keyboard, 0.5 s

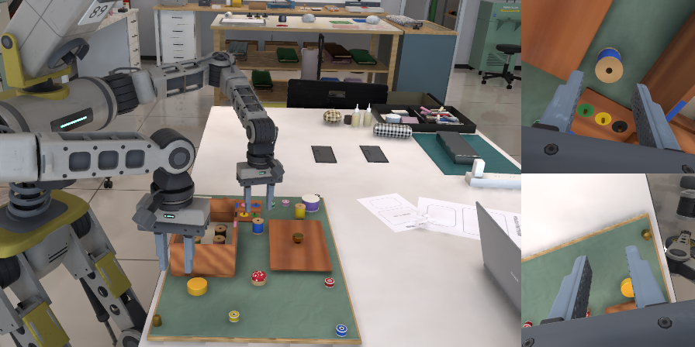R -132 491 708, 0 100 0, -99 0 13, 34. L 11 604 1139, -1 100 1, -96 -1 -29, 46. Base. Camera 693, 1 41 91, 100 -3 0

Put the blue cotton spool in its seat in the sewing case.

R> s2 L> d1 f11 s2 e1
